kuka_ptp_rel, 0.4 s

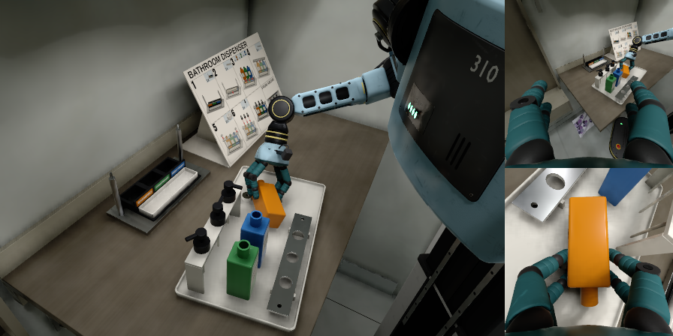R joints -43 36 17 108 79 -66 -31, 264 -312 898, 20 56 -81, 94 13 32, 44, tips 19 -30 130, 19 30 131, -19 30 131, -19 -30 131. L joints -28 33 51 130 -63 91 -149, 325 284 1238, 37 -85 -37, -92 -37 -8, 112, tips 19 66 131, 19 -66 131, -19 -66 131, -19 66 131. Torso joints 880. Base. Camera 374 332 1506, -9 -77 -63, -100 7 5

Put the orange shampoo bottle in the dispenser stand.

R: PTP_REL {A1 -5.06, A2 1.44, A3 4.43, A4 9.43, A5 -6.02, A6 0.30, A7 7.25}
R: GRIP(29.2)
L: PTP_REL {A1 -0.04, A2 -0.06, A3 0.06, A4 0.00, A5 0.02, A6 0.06, A7 -0.06}
